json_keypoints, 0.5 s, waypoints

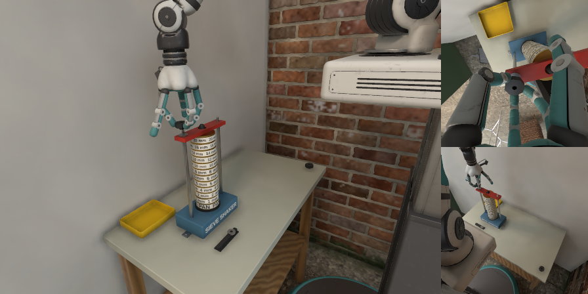R 495 308 363, 0 0 -100, -93 -36 0, 30, tips 0 -23 146, 90 -29 145, 14 19 146, -14 18 146, -96 -32 143. Base. Camera 20 763 543, 56 -74 -37, -81 -59 -4
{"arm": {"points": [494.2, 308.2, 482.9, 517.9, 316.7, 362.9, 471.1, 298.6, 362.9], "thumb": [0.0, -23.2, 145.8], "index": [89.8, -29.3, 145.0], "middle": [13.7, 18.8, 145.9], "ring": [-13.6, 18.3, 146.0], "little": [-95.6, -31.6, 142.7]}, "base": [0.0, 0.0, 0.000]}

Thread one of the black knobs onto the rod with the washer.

{"arm": {"points": [494.1, 308.0, 471.1, 511.1, 313.9, 351.2, 477.8, 301.1, 351.1], "thumb": [0.0, -11.8, 140.3], "index": [89.2, -28.8, 145.1], "middle": [6.1, 9.9, 140.9], "ring": [-6.0, 8.5, 140.5], "little": [-98.9, -32.2, 140.8]}, "base": [-0.2, -0.1, 0.000]}
